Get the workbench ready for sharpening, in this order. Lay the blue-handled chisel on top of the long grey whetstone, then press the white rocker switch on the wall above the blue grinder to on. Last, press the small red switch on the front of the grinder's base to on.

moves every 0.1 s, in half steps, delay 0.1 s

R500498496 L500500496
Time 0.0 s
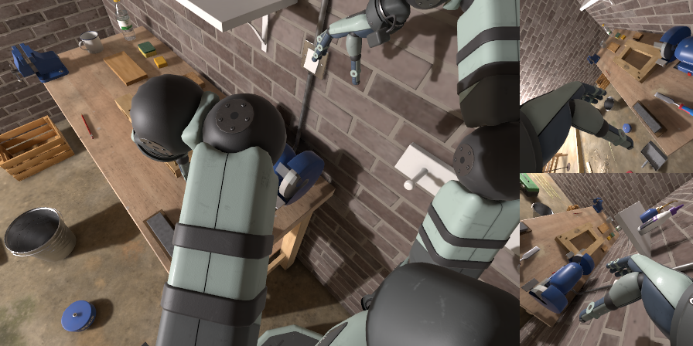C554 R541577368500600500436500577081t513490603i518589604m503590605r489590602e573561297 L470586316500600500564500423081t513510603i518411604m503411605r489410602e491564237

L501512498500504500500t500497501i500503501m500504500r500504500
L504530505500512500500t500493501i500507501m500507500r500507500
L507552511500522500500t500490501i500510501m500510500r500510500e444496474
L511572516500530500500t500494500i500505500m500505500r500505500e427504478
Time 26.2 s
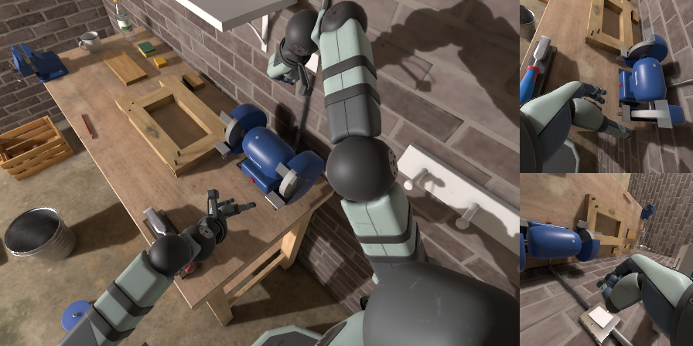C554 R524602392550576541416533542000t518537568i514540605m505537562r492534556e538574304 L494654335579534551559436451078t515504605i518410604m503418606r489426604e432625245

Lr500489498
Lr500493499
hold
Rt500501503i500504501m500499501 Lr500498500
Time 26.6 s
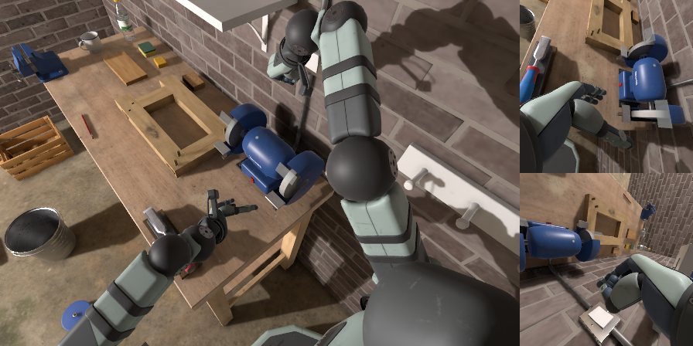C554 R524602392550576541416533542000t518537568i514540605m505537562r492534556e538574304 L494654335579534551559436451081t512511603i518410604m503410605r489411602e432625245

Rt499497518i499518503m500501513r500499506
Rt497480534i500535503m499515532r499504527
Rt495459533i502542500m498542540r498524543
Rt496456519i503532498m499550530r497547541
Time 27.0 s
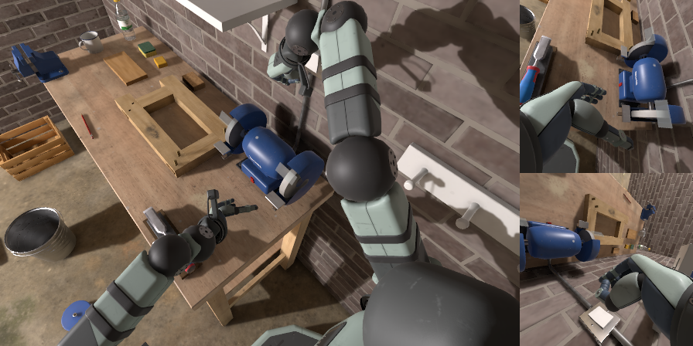C554 R524602392550576541416533542009t516530592i514561608m504541584r492533571e538574304 L494654335579534551559436451081t512511603i518410604m503410605r489410602e432625245

Rt498471505i504521496m500536513r497553522
Rt499485498i502510497m500519501r500537505
Rt500493499m500508500r501518498
Rt500496499r501506498
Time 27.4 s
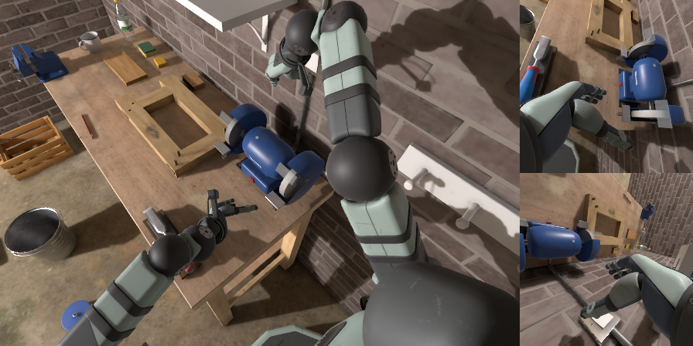C554 R524602392550576541416533542081t513492604i517587605m503587605r489588603e538574304 L494654335579534551559436451081t512511603i518410604m503410605r489410602e432625245

Rm500503500
hold
hold
hold
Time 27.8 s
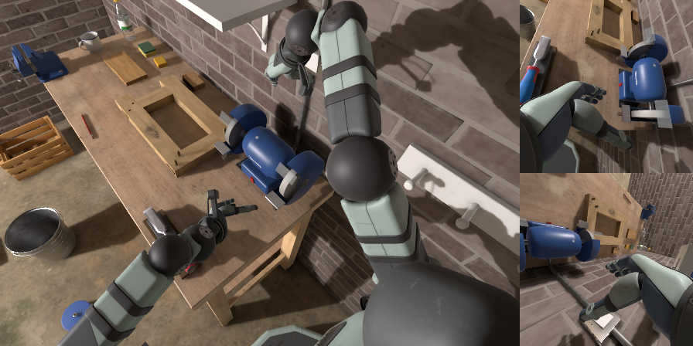C554 R524602392550576541416533542081t513490603i517587605m503590605r489590602e538574304 L494654335579534551559436451081t512511603i518410604m503410605r489410602e432625245

hold
hold
hold
hold
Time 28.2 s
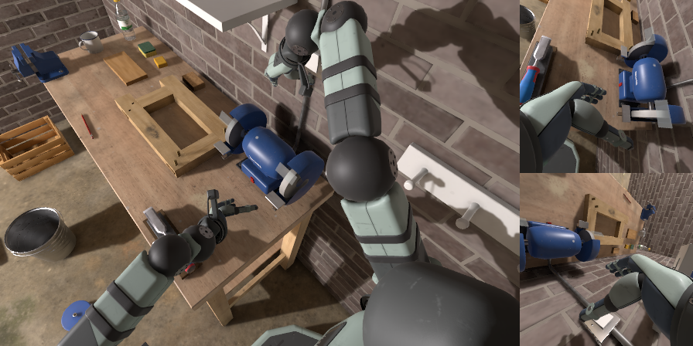C554 R524602392550576541416533542081t513490603i517587605m503590605r489590602e538574304 L494654335579534551559436451081t512511603i518410604m503410605r489410602e432625245

hold
hold
hold
hold
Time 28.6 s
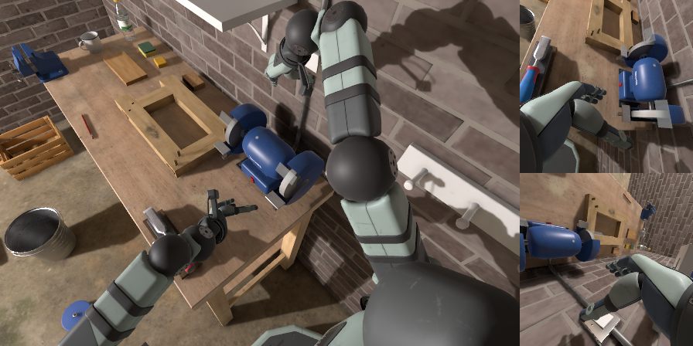C554 R524602392550576541416533542081t513490603i517587605m503590605r489590602e538574304 L494654335579534551559436451081t512511603i518410604m503410605r489410602e432625245

hold
hold
hold
hold
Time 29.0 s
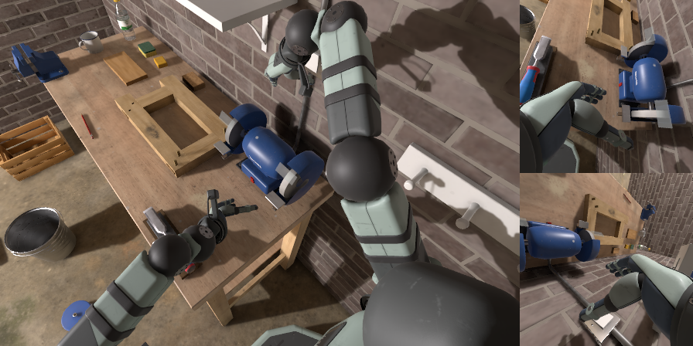C554 R524602392550576541416533542081t513490603i517587605m503590605r489590602e538574304 L494654335579534551559436451081t512511603i518410604m503410605r489410602e432625245

hold
hold
hold
hold
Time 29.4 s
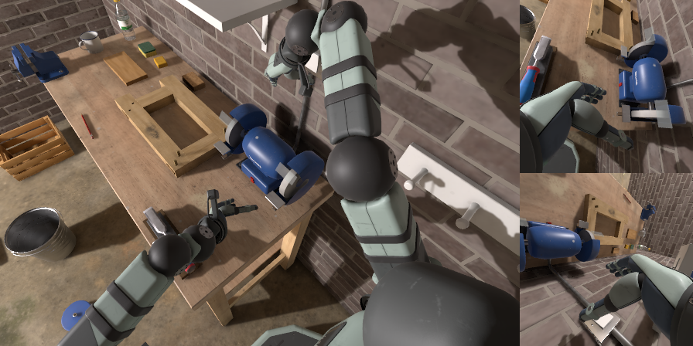C554 R524602392550576541416533542081t513490603i517588605m503590605r489590602e538574304 L494654335579534551559436451081t512511603i518410604m503410605r489410602e432625245

hold
hold
hold
hold
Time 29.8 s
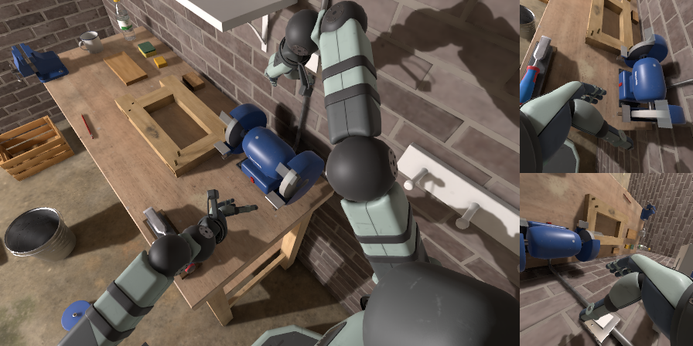C554 R524602392550576541416533542081t513490603i517588605m503590605r489590602e538574304 L494654335579534551559436451081t512511603i518410604m503410605r489410602e432625245

hold
hold
hold
hold
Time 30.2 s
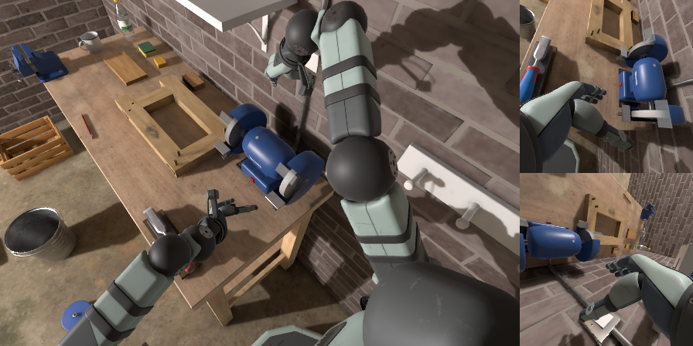C554 R524602392550576541416533542081t513490603i517588605m503590605r489590602e538574304 L494654335579534551559436451081t512511603i518410604m503410605r489410602e432625245

hold
hold
hold
hold
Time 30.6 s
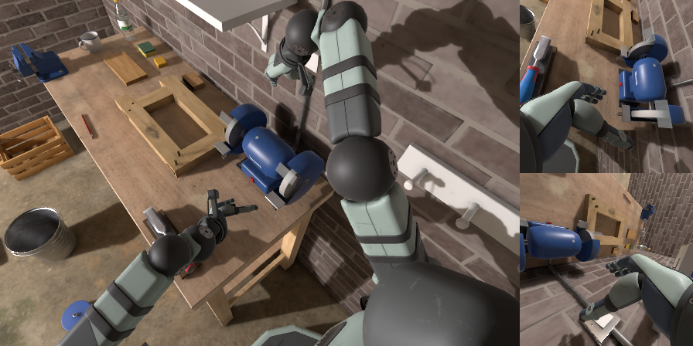C554 R524602392550576541416533542081t513490603i517588605m503590605r489590602e538574304 L494654335579534551559436451081t512511603i518410604m503410605r489410602e432625245

hold
hold
hold
hold
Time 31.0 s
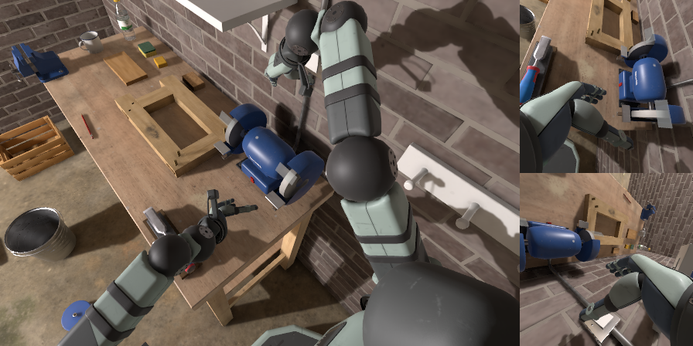C554 R524602392550576541416533542081t513490603i517588605m503590605r489590602e538574304 L494654335579534551559436451081t512511603i518410604m503410605r489410602e432625245

hold
hold
hold
hold
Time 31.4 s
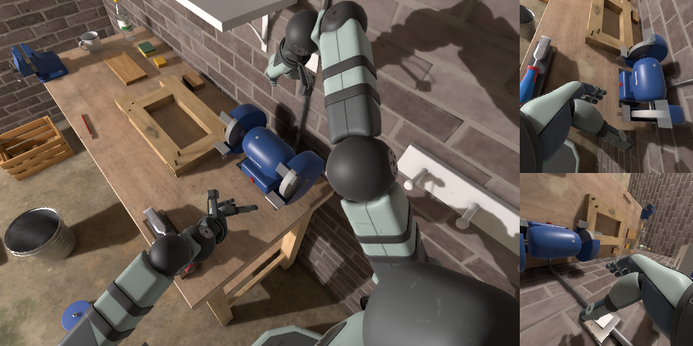C554 R524602392550576541416533542081t513490603i517588605m503590605r489590602e538574304 L494654335579534551559436451081t512511603i518410604m503410605r489410602e432625245

hold
hold
hold
hold
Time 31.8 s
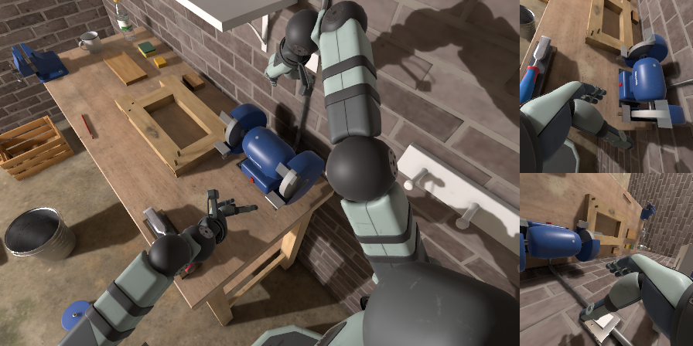C554 R524602392550576541416533542081t513490603i517588605m503590605r489590602e538574304 L494654335579534551559436451081t512511603i518410604m503410605r489410602e432625245

done
